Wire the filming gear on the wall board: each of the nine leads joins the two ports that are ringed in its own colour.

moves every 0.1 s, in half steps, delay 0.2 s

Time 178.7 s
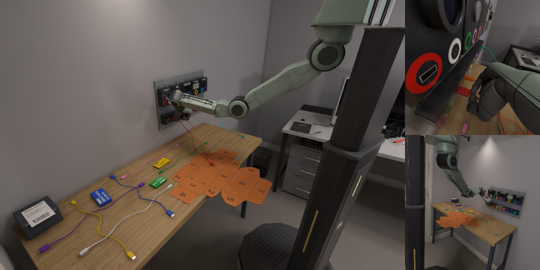C527 R464635562466591525560501580000t521546630i525564632m508552589r486548580e548587492

R484500512t506529479i507472478
R481498513m500500496r500500497
R478496513m500500496r500500497
Rm500500496r500500497
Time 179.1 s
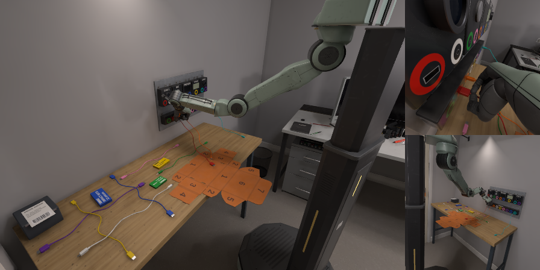C527 R463635563466591525560501580000t521548628i525563630m508552586r486548576e547586493

Rm500500496r500501497
Rm500500496r500501497
Rr500501497
R485498508t506524483i506476481m500500499r500500499
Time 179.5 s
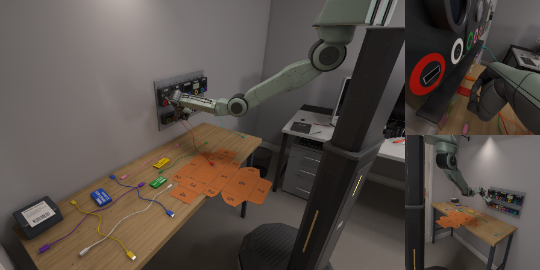C527 R463635563466591525560501580000t521549628i525563630m508552580r486549572e547586493

R496500502500500500500t503511492i502490491m500500503r500499503
R501500498t501494500i499507499m500500506r500499507
R500500500498500499500t501488500i498514500m500500507r500498508
R505488497t501487501i496514501m500501508r500500506
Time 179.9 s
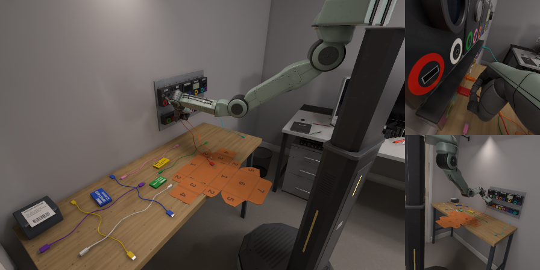C527 R464635563466591525560501580000t522548628i527563630m508552580r486549572e549588492

R518476489498498499500t500489501i497510501
R528472480500494500500t500497501i499502501
R538474472500488500500i500499500m500500501
R544482467500484500500t500502500
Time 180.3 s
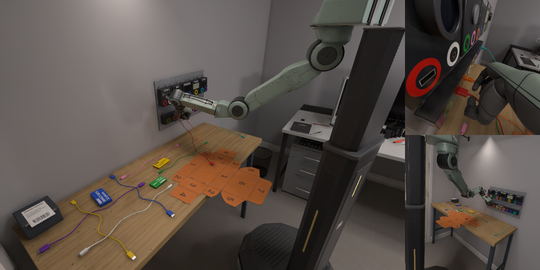C527 R466632561466591524559501581012t522535628i523578630m508553589r486548579e552592491

R546484466500482500500
R550484458501480498500
R553484451500476497500
R544492437498470496500
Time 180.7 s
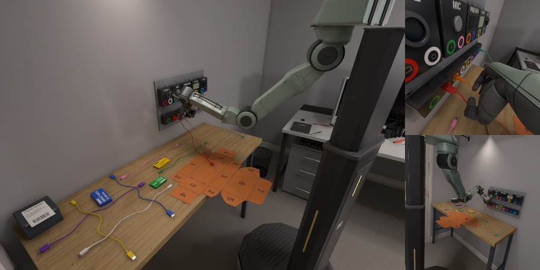C527 R476627553463591520549501587009t522536628i523577631m508553589r486548580e564605486

R527506420497464495500
R502522412498462493500
R475534412498464490500
R461542416499466489500
